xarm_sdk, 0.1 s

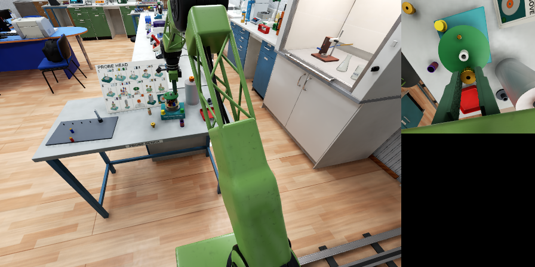R 942 121 162, 0 1 -100, 100 -9 0, 23. Base. Camera 20 177 679, 71 -16 -69, -22 -97 0
arm.set_servo_cartesian([941.6, 120.8, 161.6, 179.9, -0.4, 85.0])
arm.set_gripper_position(191)
base.move(0.0, 0.0, 0.0)

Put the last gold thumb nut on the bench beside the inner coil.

arm.set_servo_cartesian([941.4, 118.9, 160.6, 180.0, 0.1, 104.5])
arm.set_gripper_position(151)
base.move(0.0, 0.1, 0.0)
